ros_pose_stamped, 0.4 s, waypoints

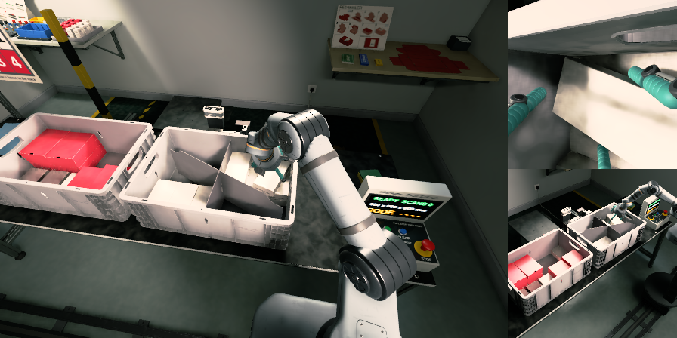R 679 209 132, 47 -17 -87, -70 -67 -25, 120. Base. Head 10 49. Camera 17 182 871, 65 12 -75, 17 -98 0
pose: {position: {x: 0.6788, y: 0.2090, z: 0.1317}, orientation: {x: -0.876, y: 0.408, z: -0.256, w: 0.022}}
gripper: {position: 0.1201}
base: {forward: 0.0000, left: 0.0000, turn_left: 0.000}
head: {pan: 0.175, tilt: 0.848}

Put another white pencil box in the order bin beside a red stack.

pose: {position: {x: 0.6809, y: 0.2084, z: 0.1267}, orientation: {x: -0.876, y: 0.408, z: -0.256, w: 0.023}}
base: {forward: -0.0001, left: 0.0001, turn_left: 0.000}
